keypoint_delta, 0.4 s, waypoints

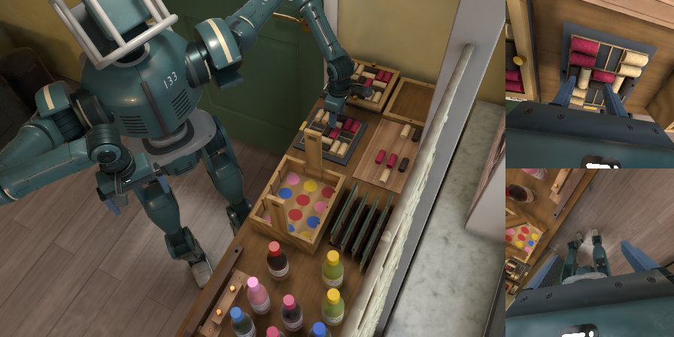R -375 869 526, 0 100 0, -91 0 -42, 110. L 117 1154 949, -4 100 -3, -49 -4 -87, 51. Base. Camera 1221, -11 82 55, 99 13 0

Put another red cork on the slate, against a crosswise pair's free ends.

R500500500 L602502376509503508508496509 B500500500
